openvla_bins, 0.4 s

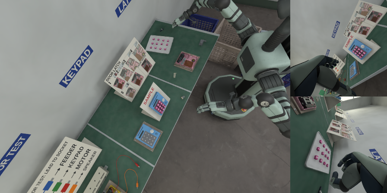R 256 -612 1260, -37 11 92, -76 52 -38, 9, tips 14 24 90, 15 55 91, 5 37 62, -9 34 56. L 350 85 834, -31 52 79, 95 24 21, 81, tips 13 10 103, 18 -89 104, 3 -89 105, -11 -90 102. Base. Camera 1093, -19 -36 -91

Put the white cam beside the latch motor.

128 127 129 128 128 128 29 128 128 128 128 128 128 128 128 128 128 128 128 128 127 128 128 128 128 255 128 128 128 128 128 128 128 128 128 128 128 128 179 61 128
